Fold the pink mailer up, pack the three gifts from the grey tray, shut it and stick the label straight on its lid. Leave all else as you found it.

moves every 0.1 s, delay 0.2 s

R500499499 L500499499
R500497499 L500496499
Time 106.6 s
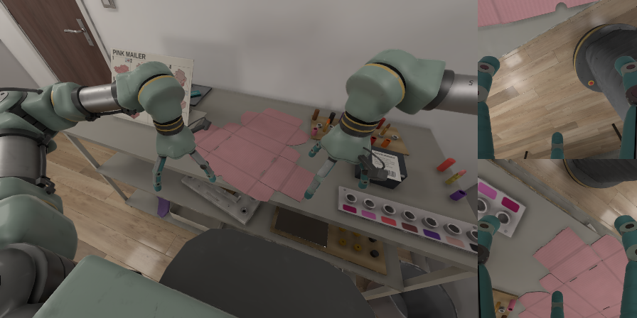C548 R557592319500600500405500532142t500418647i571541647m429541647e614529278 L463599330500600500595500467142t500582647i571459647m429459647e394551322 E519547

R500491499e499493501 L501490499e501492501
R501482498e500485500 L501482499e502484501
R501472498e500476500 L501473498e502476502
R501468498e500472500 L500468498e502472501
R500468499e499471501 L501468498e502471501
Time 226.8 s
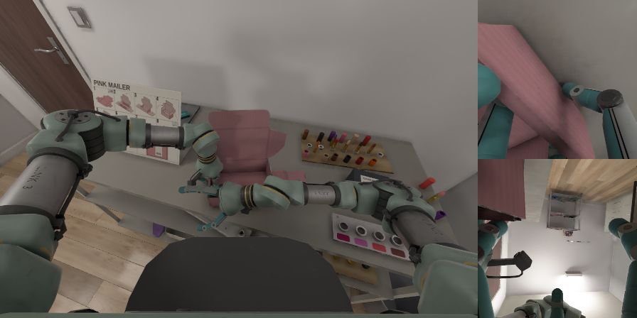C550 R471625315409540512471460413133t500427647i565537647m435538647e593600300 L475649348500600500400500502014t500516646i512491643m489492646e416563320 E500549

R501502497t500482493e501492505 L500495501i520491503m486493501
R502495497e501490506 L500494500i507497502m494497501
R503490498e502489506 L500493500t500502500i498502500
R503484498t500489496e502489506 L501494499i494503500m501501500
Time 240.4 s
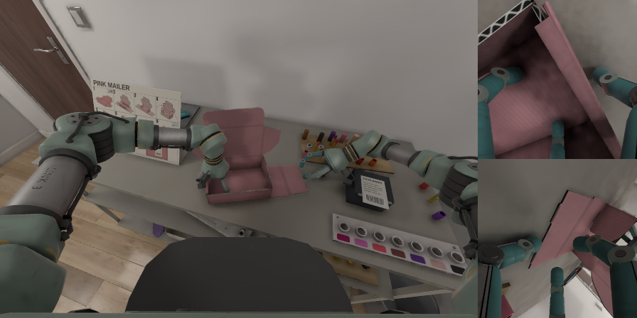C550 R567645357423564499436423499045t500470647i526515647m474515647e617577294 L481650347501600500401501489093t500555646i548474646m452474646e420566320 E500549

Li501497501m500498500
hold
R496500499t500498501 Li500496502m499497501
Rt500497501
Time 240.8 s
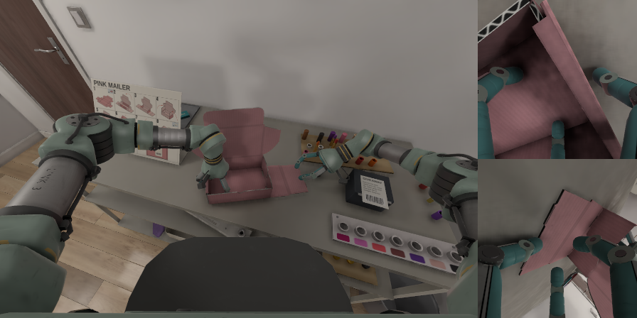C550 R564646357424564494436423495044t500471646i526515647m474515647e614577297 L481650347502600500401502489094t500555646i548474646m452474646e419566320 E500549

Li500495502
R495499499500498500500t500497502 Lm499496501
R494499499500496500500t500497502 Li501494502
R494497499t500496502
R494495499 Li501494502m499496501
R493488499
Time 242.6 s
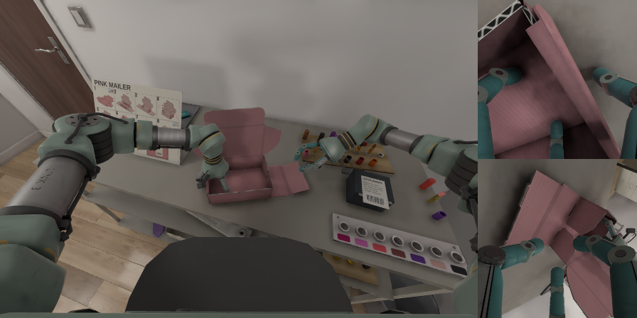C550 R560632357424564491436423492043t500473646i526515647m474515647e617569297 L481650347502600500401502489095t500555646i548472646m453472647e419566320 E500549

Rt500499500 Lm497496501
hold
R500499501
Lm496496501
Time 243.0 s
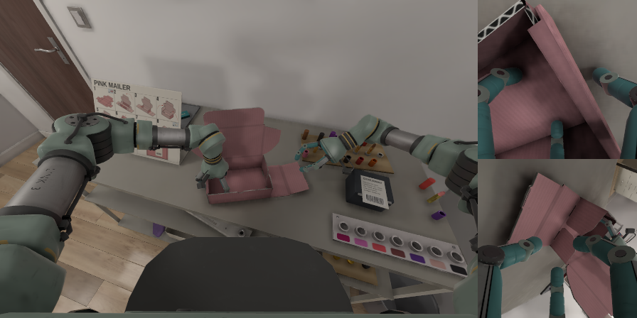C550 R561632357424564491436423492045t500470647i526515647m474515647e617569297 L481650347502600500401502489094t500555646i548472647m453472647e419566320 E500549

R500499501
Li502492500
Lm496496500
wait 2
R511512501500500498500
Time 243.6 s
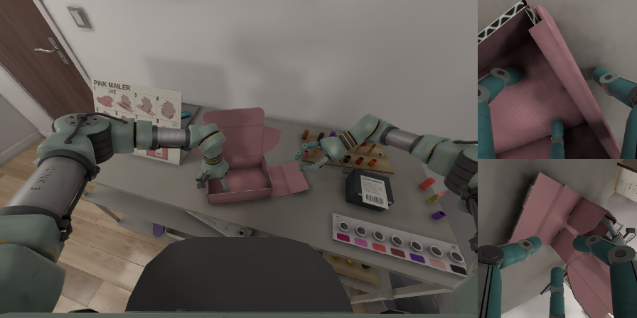C550 R561632357424564491436423492045t500470647i526515647m474515647e617569297 L481650347502600500401502489094t500555646i548472647m452472647e419566320 E500549

R521525502500500496500
R520536502500500493500
R506535501501500493500
R483524498501500494500
R465512495
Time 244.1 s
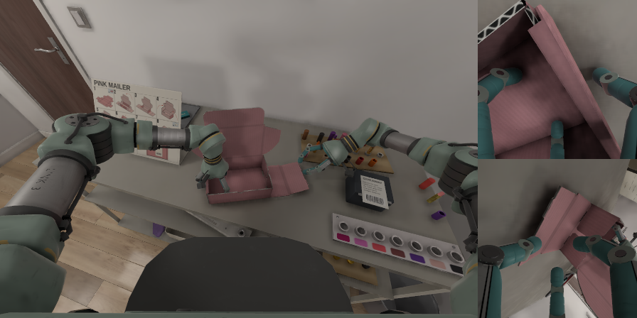C550 R566639358426567491434426492045t500470647i526515647m474515647e615572298 L481650347502600500401502489094t500555646i548472646m452472647e419566320 E500549

R451502494 Li502492501m495496500
R449498493
R462491495
R477483497 Li503492501
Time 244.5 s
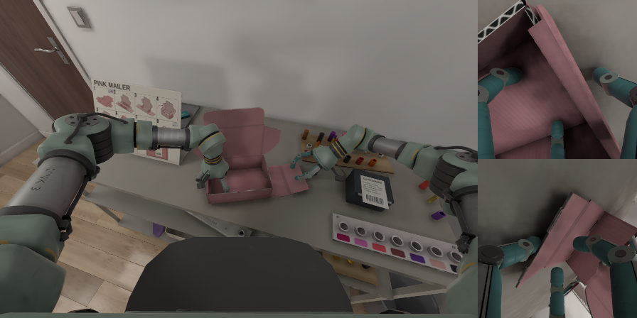C550 R558646357430571491430429492045t500469647i526515647m474515647e613574299 L480650347502600500401502489094t500555646i548472646m452472647e419566320 E500549

R486473498500500497500
R484467498501500494500
R477464497501500490500t500503500
R470465496502500488500
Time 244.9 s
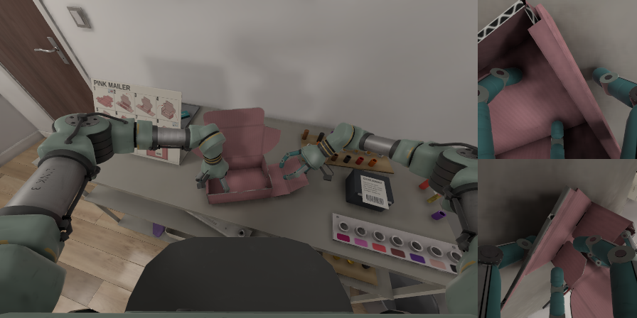C550 R547641355430571491429430492046t500468647i526515647m474515647e613572300 L481650347502600500401502489094t500555646i548473646m452472646e419566320 E500549

R464470495502500486500t500504499
R460476495502500484500 Li503491500
R459482495502500483500
R464487496502500484500e465468524
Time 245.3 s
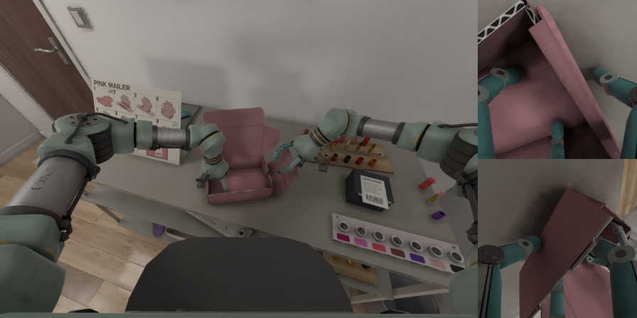C550 R539630354440580493421440490045t500469647i526515647m474515647e612560303 L480650347502600500401502489094t500555646i548473647m452472646e419566320 E500549

R492494499501500492500 Li503491501
R523498503499500501500t500498499i504502500m496502500 Lm495496501
R550496506499500505500t500496499m496503500 Li503492501
R558490506499500505500t500495500i504502500
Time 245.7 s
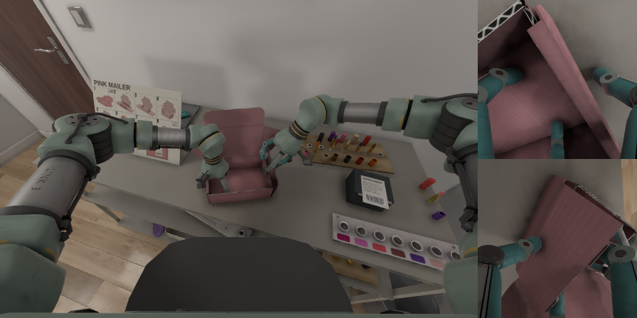C550 R528625353456589495411455489045t500469647i526515647m474515647e603550311 L481650347502600500401502489095t500555646i548472646m452472646e420566320 E500549

R559485507500500503500
R558486507500500503500 Lm494497501
R558495507499500503500
R556505506499500504500 Li501496501
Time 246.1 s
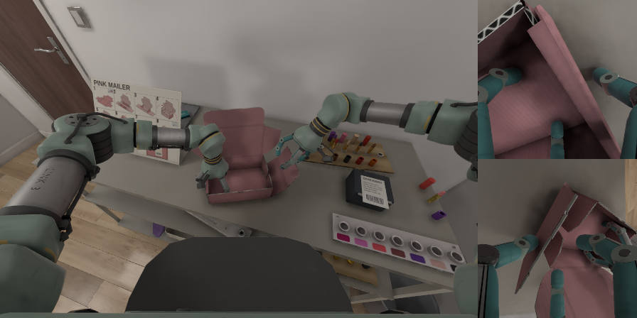C550 R545623355451587494414451490054t500465646i530517647m470518647e612551304 L481650347502600500401502489097t500555646i549470646m451472647e419566320 E500549

R548511505499500504500 Li500498501
R537511505 Li500500501m496498500
R521507503500500502500
Li499501502m497497500
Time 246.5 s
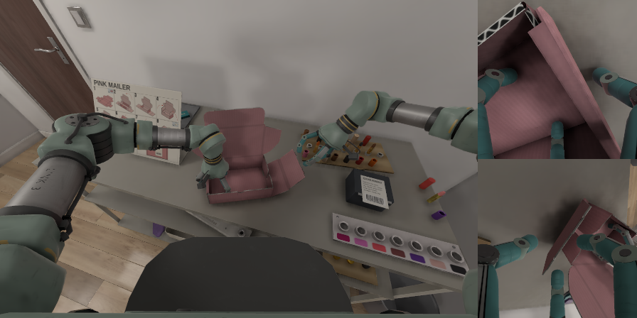C550 R562623357448585493416447490055t500464646i531518647m470518647e619553298 L481650347502600501401502489099t500555646i550467646m451472647e419566320 E500549

Li498502502
hold
Li497503501
Li497504501
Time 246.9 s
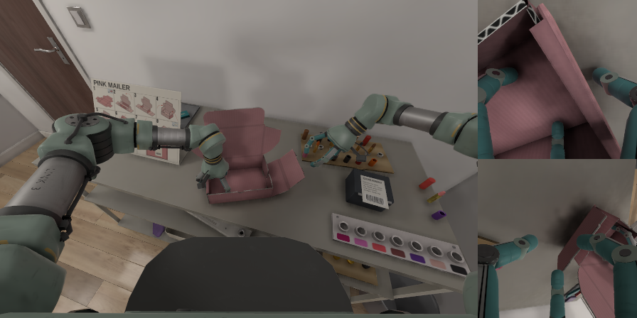C550 R570625358445583493417445490055t500464646i531518647m470518647e619555297 L481650347502600500401502489098t500555646i551468647m451472646e419566320 E500549

Li496504501
Li496505502m498497501
R498499499 Li495505502
Li495506502
Lm499496501
R499499500 Li494507501
hold
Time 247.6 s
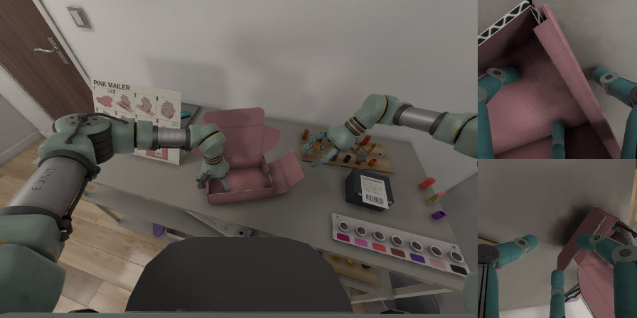C550 R569625358446584493417445490055t500464646i531518647m470518647e619554297 L481650347502600500401502488098t500555646i550469647m451473647e419566320 E500549

Li493508501m499496501
R499511500
R499533501 Li492509501m500495501
R489548500
R470546497
R458524495500499502500 Li491510500m501495500
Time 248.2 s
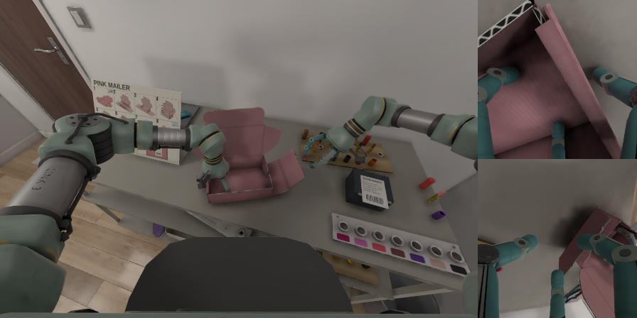C550 R569629358445584493417445490055t500464646i531518647m470518647e619557298 L481650347502600500401503488098t500555646i550470647m451473647e419566320 E500549

R460496495499500507500
R467476496499500511500 Li490510500m501494500
R469467496498500514500
R465469495498500514500 Li490509501
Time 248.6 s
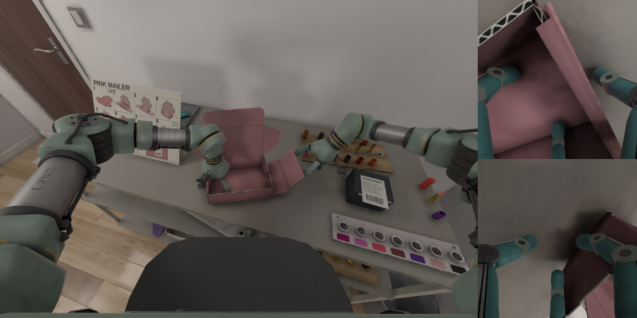C550 R559640357444582492418443490055t500464646i531518647m470518647e614564300 L481650347503600501401503488097t500555646i551470646m451473646e419566320 E500549

R460474494498500515500
R456480494499500513500
R455486494499500511500e490506508 Li493505502m502496501
R458491494499500504500 Lm502497501
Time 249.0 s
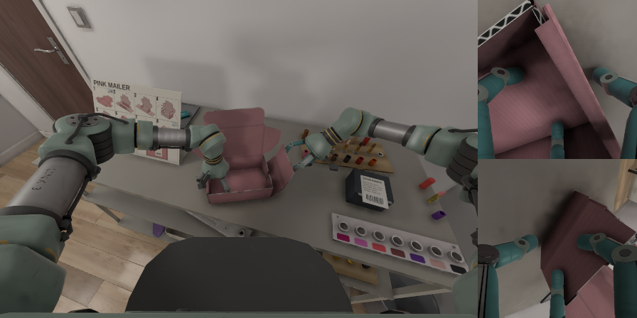C550 R547629356431572491429430492054t500464646i531517647m470517646e615564300 L481650347502600500401502488095t500555646i547475646m451471646e419566320 E500549

R462495495500500496500 Li495503502
R466498495502500486500m499501500 Li496502502m503498501
R469501495503500475500 Lm503499501
R473504496504500467500 Li497501502m503500501
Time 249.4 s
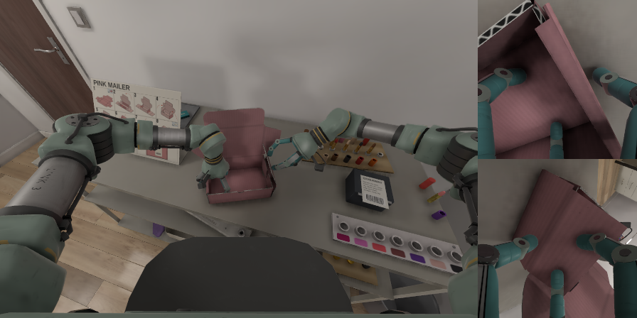C550 R533625354426566490434425492054t500464646i531517647m470517646e612564303 L481650347502600500401502488094t500556646i545476646m451470646e419566320 E500549

R477507497505500463500 Li498500502
R485512499505500469500i500501500m499501501 Li499499502m503501501
R494516501 Li499499502
R503517503500500499500t500504500i495499500m504498500 Li500498502m503502501
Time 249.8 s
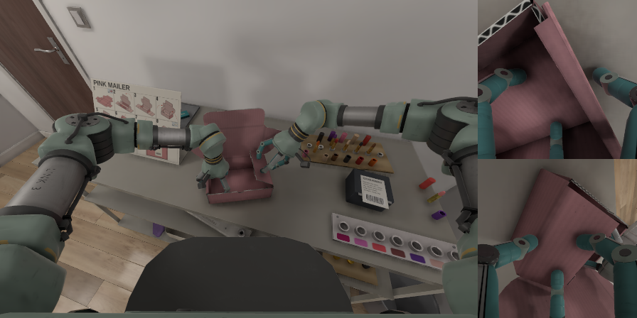C550 R524627353451587493413451490054t500464646i531517647m469517646e600550312 L481650347502600500401502488093t500556646i545476647m451469647e419566320 E500549

R509513503497500517500t500499500i496498500 Li501498502m504503501
R513509502495500531500m504497500 Lm504504500
R515505502495500538500t500498500i496497500m504497500 Li502498501m504505500
R516503502495501540500i496497500m504496500 Li502497501m504505500
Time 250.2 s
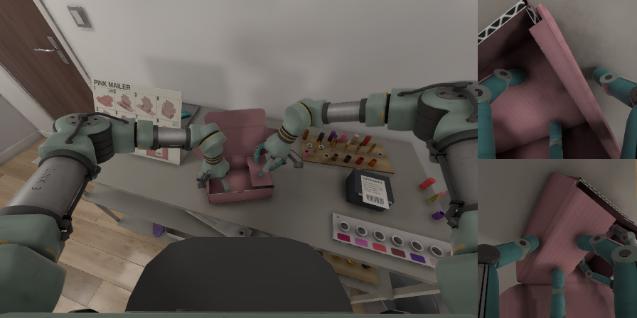C550 R524631353463593495408463488053t500466646i530518647m470518647e596549315 L482650347503600500401503489094t500556646i545474647m451469647e420566320 E500549

R515503502495501540500t500506499i493495497m507494497 Li503496501m503505500
R512506501496501535500 Li503495501m503506501
R509512501498501525500t500506499i494496498m506495498 Li503494501
R505516500499501515500t500504499i496497499 Li504494501
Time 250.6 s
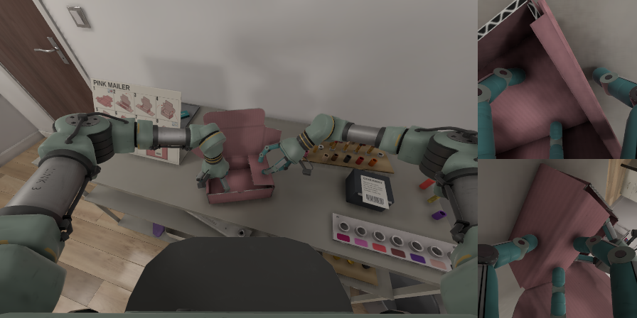C550 R527632354425565490435424493047t500465646i525515646m475516647e608569305 L481650347502600500401502489093t500556646i546475646m452470646e419566320 E500549

R502519500t500503500 Li505493501m503505501
R500519499500500501500t500502500i496494499m504494499
R499518499501500496500t500502500i495492498m505492498 Li506493501
R497517498501500488500t500502500i493490497m506491497
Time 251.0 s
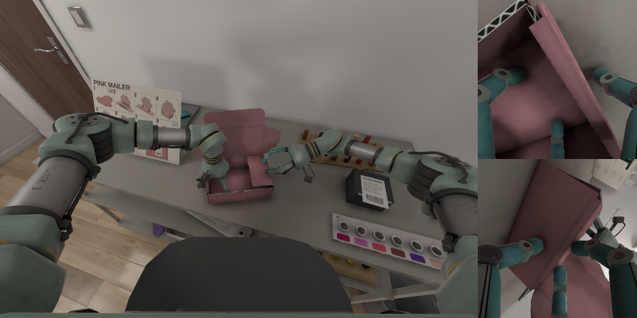C550 R529635354411545489455411495038t500472644i521517645m479517646e607581302 L481650348502600500401502489092t500556646i545474646m453472647e419566320 E500549

R494516498502500479500t500502500i492488496m507489496 Li507492501
R492513498503500470500t500503500i492487496m508487496 Lm502503500
R490511497504500465500t500499501i495489498m505490498 Li508492501m501502500
R488508497505500463500t500496503i499493500m500493500 Li508491501
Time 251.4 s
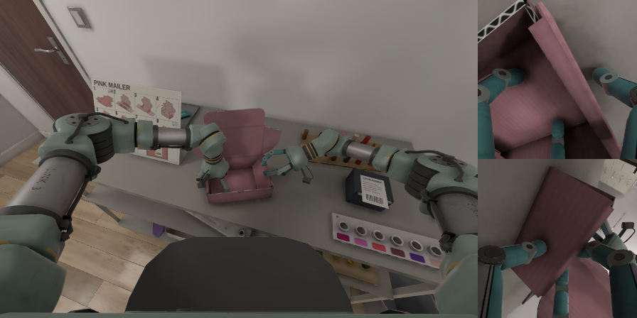C549 R528638355415551489449414494037t500476643i520519645m480519646e606579303 L481650348502600501401502489092t500556646i546474646m453474647e420566321 E500549

R487509496505500461500t500495503
R488510497505499461500 Li509490501m500501501
R489512497505500462500
R491514497504500464500m500498500 Li509490501
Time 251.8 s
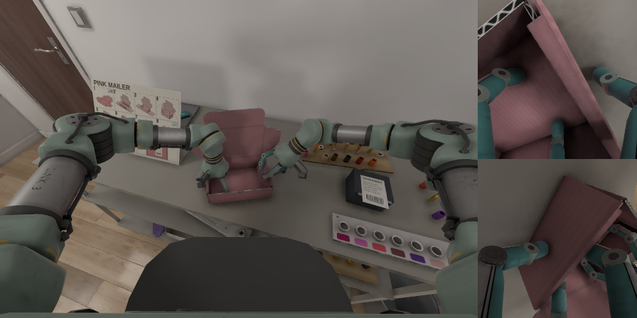C550 R526642354446584493417446490026t500477643i516512644m483512644e600562311 L481650348502600500401502489092t500556646i546474646m453473646e419566320 E500549

R493514498504500467500t500499501i503499501m498500501e434481521 Li510490501m499501501
R496511498503500475500t500504499i499498499m502498499e449494514 Li510490501
R499506499t500507498i495496498m506496498 Le508503502
R503503499501500496500t500508498i493495497m507495497 Li510490500m498502501
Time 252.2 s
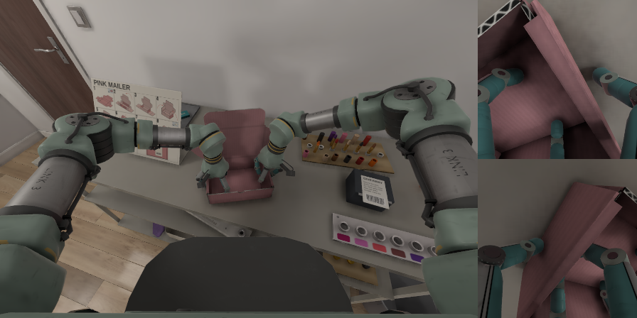C550 R524646354486599498402486488029t500473646i516511644m483511644e580548321 L481650348502600500401502489093t500556646i546473647m454472646e420566320 E500549

R504501500500500503500t500508498m507495497 Li511490500m497502501
R504500499499500505500t500509497i494495497m506496497
R504499500499500506500t500509497i493495497m507496497
R504499500499500506500t500509497i493495496m507495496 Lm496501501
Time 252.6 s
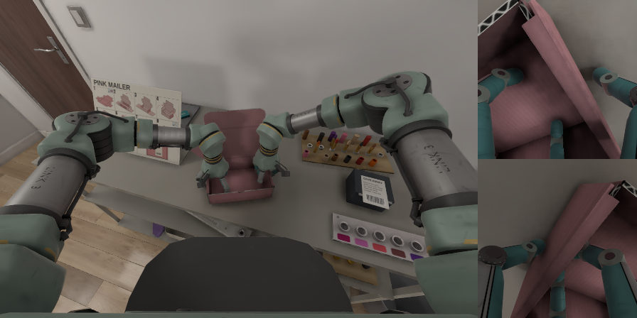C550 R525647354498600500401498488020t500476645i512508643m487508643e574547322 L481650348502600500401502489093t500556646i547473647m454473647e420565320 E500549

R504499500499500507500t500510497i492494496m508494496
R504499500499500506500t500510497i491493495m508494496 Li504496500
R504499500499500505500t500510497i490493494m509493495 Li501499500m496500500
Rt500510496i489492493m510493494 Li499501500
